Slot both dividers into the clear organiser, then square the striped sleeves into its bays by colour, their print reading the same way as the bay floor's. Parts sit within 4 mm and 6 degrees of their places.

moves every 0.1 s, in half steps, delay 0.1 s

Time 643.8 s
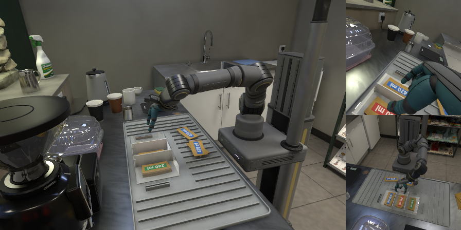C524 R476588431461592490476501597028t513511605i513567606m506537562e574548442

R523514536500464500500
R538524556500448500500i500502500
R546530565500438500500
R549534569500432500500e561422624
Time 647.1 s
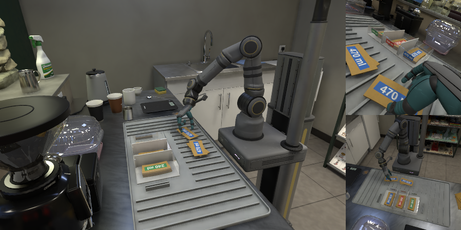C524 R513617479520591465413500450031t513510605i513569606m506537562e583527492

R500518500
R500520500
R499518502
hold
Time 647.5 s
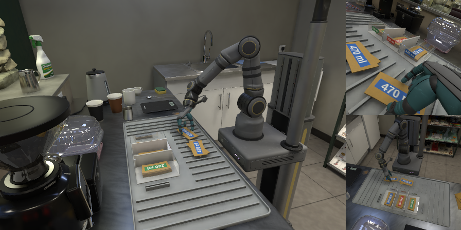C524 R513620479521591465413501450031t513510605i513569606m506537562e581527491

Rt500501500i500498500
R498504499498500499500t500504500i500497500
R498504499495500497500t500508499i500492499m500500498
R499504502493500496500t500511499i501490499m500500497
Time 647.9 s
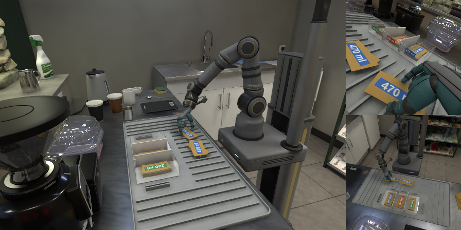C524 R513621479521591464413501450030t513510605i513569605m506537562e580527491

R499504502493500496500i501490499
R499504502494500494500t500510499m500500497
R500504500494500494500
R500504500492500493500
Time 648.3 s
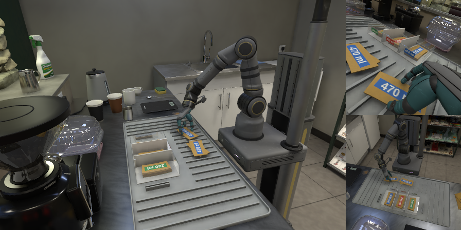C524 R513621479523589461413501450028t514512605i513567605m506537558e577528490

R500502500491500495500m500500497
R500498500
R500492500
R498482499m500500498
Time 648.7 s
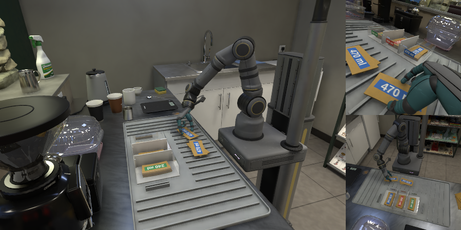C524 R513621479525587457413501450028t513512605i513567605m506537555e575528490

R498476499
R500480500
Rm500501498
hold
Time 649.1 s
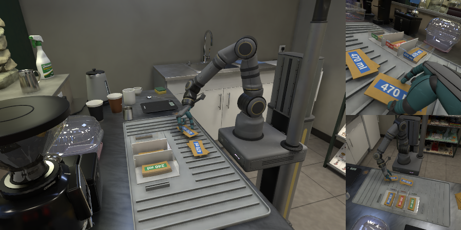C524 R513617479525587457413501450028t513512605i513567605m506537554e577528491

hold
hold
R484482491503486504500
R471464482506470510500
R456446473507454516500
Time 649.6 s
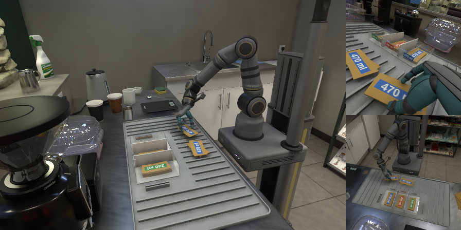C524 R513616479526587458414501449028t513512605i513567605m506538552e578528491

R448436466507444520500
R439436461508438523500
R433442455508436523500
R428456453509436521500
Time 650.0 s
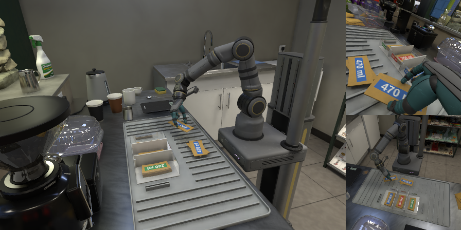C524 R505607474527592470434495425028t513512605i513567605m506538552e572529488

R423468450509436521500
R419480448508436523500
R418490447508436523500
R419496448508438523500
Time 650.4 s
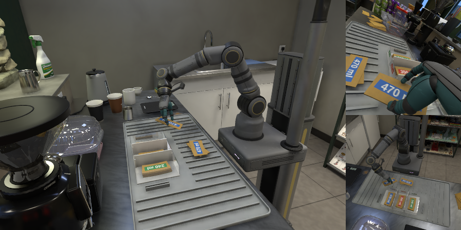C524 R492600466524596486468494406028t513512605i513567605m506538552e559534484

R421498449508438523500
R428500453506444522500
R437500457505450519500
R450500467506462515500
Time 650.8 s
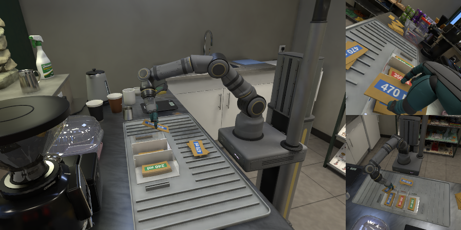C524 R478600457514599498505497400028t513512605i513567605m506538552e544546480

R464498478503472511500
R480498486501484507500
hold
hold
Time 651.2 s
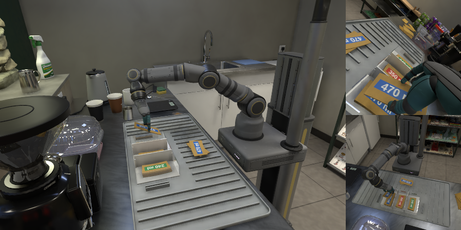C524 R471600453507600502524501403028t513512605i513567605m506538552e536556479

hold
R499500502
hold
R503512504
R510534506502502501500
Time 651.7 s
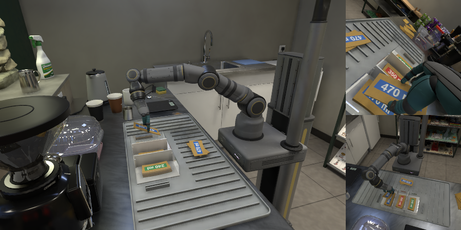C524 R470600453507600502525500403028t513512605i513567605m506538552e535557479

R510556506
R507572504
R499572502500500500500
R494564499e488520489
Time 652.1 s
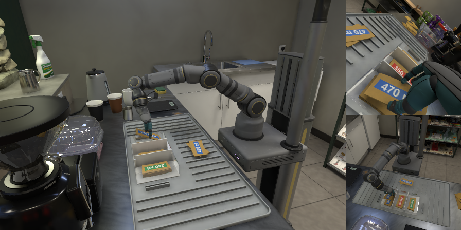C524 R472610453506600503524501403028t513512605i513567605m506538552e537555478

R494546499
R496530500
R497516501
hold
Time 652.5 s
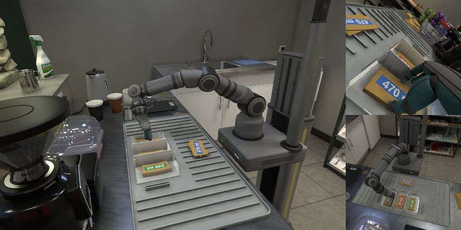C524 R471617453507600503524501403028t513512605i513567605m506538552e535558477

Rt500509499i500492499m500500501
R502500501500500504500t500504500i500496500m500499504
R502498501499500506500t500499500i500501500m500498507
Rt500497500i500502500m500500505
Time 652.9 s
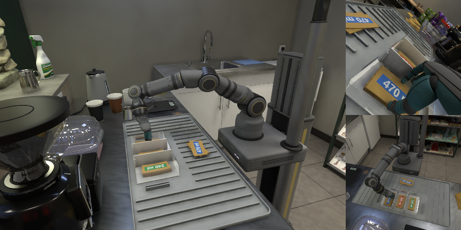C524 R471618453505600502524501403028t513512605i513567605m506537555e535558477

Rm500500505
Rm500500504
hold
hold
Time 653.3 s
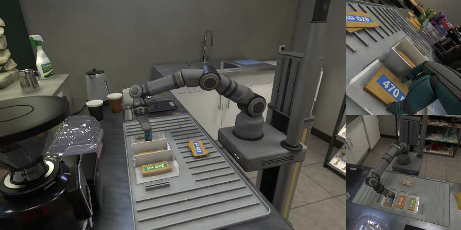C524 R471618453504600502524501403031t513509605i513569605m506536561e536556477

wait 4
R501482503
R502466501500502500500
R503448502497512496500
R507442499497526494500
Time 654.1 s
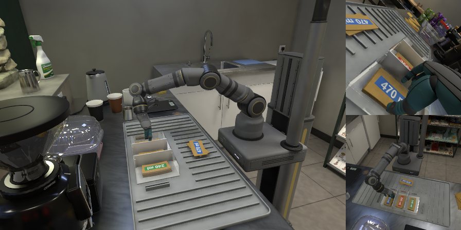C524 R471615453504600502523501403031t513509605i513569605m506536562e537555477

R519434499493542492500
R534430496492556489500i500501500
R549432495491562488500
R559436494490566485500
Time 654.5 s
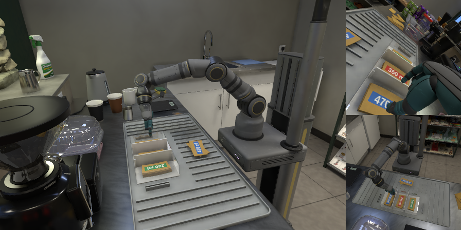C524 R475604453509600497498497400031t513509605i513569605m506536562e543547478

R564440492490566485500
R569444491490566485500
R571448492490564485500
R573450493490564485500
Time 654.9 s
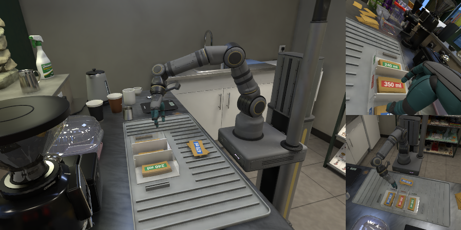C524 R486593451514598486459493409032t513509605i513570605m506536562e561534480

R574454491490564485500
R577458490490566485500
R579466490490566485500
R582472489492566486500
